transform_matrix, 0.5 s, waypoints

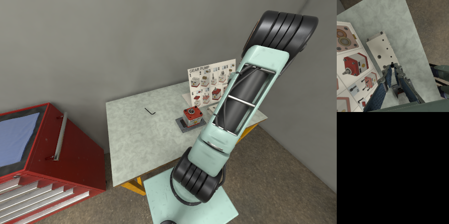R 332 -468 143, 0 -1 -100, -98 18 -1, 10. Base. Camera -9 104 661, 59 -25 -76, -39 -92 0
matrix: -0.178 -0.984 0.003 0.332 -0.984 0.178 -0.010 -0.468 0.009 -0.005 -1.000 0.143; gripper: 0.010
base: 0.000 0.000 0.000

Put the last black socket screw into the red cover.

matrix: 0.395 -0.919 -0.009 0.327 -0.919 -0.395 -0.001 -0.342 -0.002 0.009 -1.000 0.191; gripper: 0.000
